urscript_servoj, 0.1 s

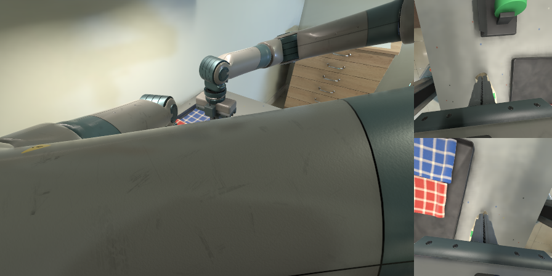R joints 65 12 -80 94 66 -96 -16, 556 29 876, 0 -1 -100, -100 -8 0, 2. L joints 88 48 -112 112 79 -69 -20, 539 267 878, 0 0 -100, 100 6 0, 2. Torso joints 775. Base. Camera 231 479 1378, 47 -57 -67, -80 -60 -5
servoj([1.1397, 0.2056, -1.4017, 1.6419, 1.1524, -1.6731, -0.2731]) # right
rq_move(251) # right
servoj([1.5366, 0.8386, -1.9580, 1.9519, 1.3831, -1.1968, -0.3535]) # left
rq_move(250) # left
set_torso([0.775])
set_base([0.000, 0.000, 0.0000])

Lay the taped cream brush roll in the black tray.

servoj([1.1558, 0.2007, -1.3871, 1.6189, 1.1636, -1.6752, -0.2868]) # right
rq_move(255) # right
servoj([1.5525, 0.8283, -1.9480, 1.9188, 1.4090, -1.2120, -0.3905]) # left
rq_move(255) # left
